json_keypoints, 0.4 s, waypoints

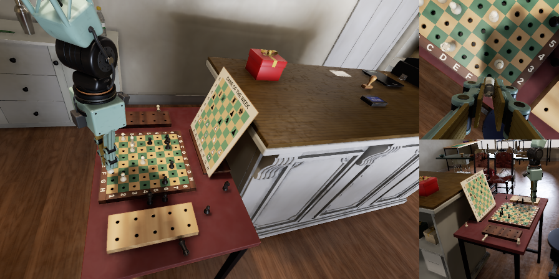R 497 -306 124, 0 0 -100, -86 -51 0, 14. Base. Camera 3 -395 662, 69 -32 -65, -27 -94 19
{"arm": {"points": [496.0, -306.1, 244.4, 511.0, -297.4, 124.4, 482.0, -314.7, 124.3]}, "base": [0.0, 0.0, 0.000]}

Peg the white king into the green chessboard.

{"arm": {"points": [496.8, -306.1, 219.4, 508.7, -298.5, 99.3, 484.4, -313.6, 99.4]}, "base": [-0.9, 0.1, 0.000]}
